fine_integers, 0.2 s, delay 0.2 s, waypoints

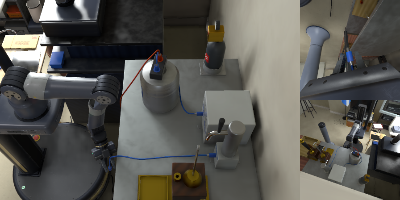R 383 -158 590, 27 -62 -74, 86 49 -10, 31. Base. Camera 671 -746 2097, -6 55 -83, 100 4 -4
38254,-15800,58954,12061,21760,-5927,3141,0,0,0

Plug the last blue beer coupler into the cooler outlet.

38258,-15798,58951,12061,21761,-5926,41,8,0,-1
